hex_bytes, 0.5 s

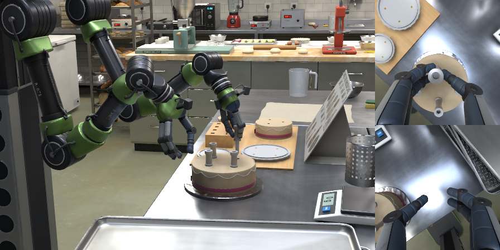R -23 455 1447, 25 94 -23, -67 0 -74, 37, tips 0 -27 145, 12 27 146, -12 27 146. L 144 487 1724, 26 95 17, 43 5 -90, 8, tips 0 13 145, 12 -12 147, -12 -12 147. Base. Camera 656, -1 26 97, 100 2 0

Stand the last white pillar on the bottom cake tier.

7FD7FC7FD800800800B588008008008008008008008008008047FD809800800800FFF800800800800800800800800800800800800
